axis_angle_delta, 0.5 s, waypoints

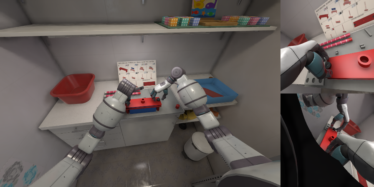R 643 -241 994, -1 -1 -100, 6 100 -1, 45, tips 22 25 153, 30 91 154, 6 91 154. L 649 27 999, -1 0 -100, -94 -34 1, 46, tips 21 -25 153, 30 -91 155, 6 -91 154. Base. Head -8 42. Camera 117 -10 1551, 73 -10 -67, -14 -99 0

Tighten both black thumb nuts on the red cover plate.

right position: -0.1 -0.2 0.0; rotation: -0.01 0.03 1.00 12.9; gripper: 4.5; thumb: 0.0 0.0 0.0; index: 0.0 0.0 0.0; middle: 0.0 0.0 -0.1
left position: -0.1 -0.2 -0.3; rotation: 0.03 -0.02 1.00 19.5; gripper: 4.6; thumb: 0.0 -0.1 0.0; index: 0.0 0.0 0.0
base: 0.0 0.0 0.0
